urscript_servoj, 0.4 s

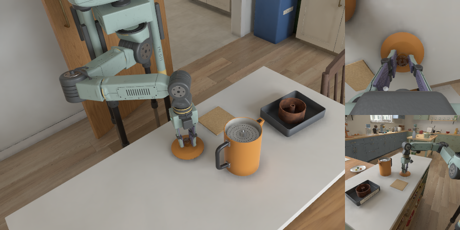R joints 58 99 -83 115 -79 92 -114, 668 1 42, 0 0 -100, -14 -99 0, 28. Torso joints 608. Base. Camera 1391 -292 854, -71 25 -66, 42 90 -12
servoj([1.0129, 1.7248, -1.4516, 2.0013, -1.3859, 1.6122, -1.9959])
rq_move(196)
set_torso([0.608])
set_base([0.000, 0.000, 0.0000])

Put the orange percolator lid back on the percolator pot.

servoj([1.0056, 1.8097, -1.3293, 1.9372, -1.2638, 1.7014, -2.0162])
rq_move(255)
